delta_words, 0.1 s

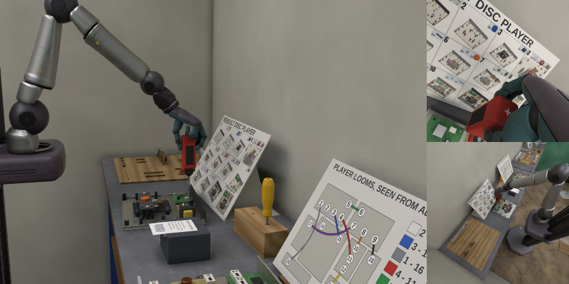R -77 338 1514, 1 100 0, 99 -1 14, 36, tips 14 20 124, 24 70 126, 6 72 125, -10 43 56, -22 42 51. Base. Camera 1368, 0 21 98, 100 -1 0

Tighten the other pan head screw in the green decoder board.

R down 5 near 1 tipaway 0 close 15t516534488i497483495m499481493r500499500l501499501 B500500500
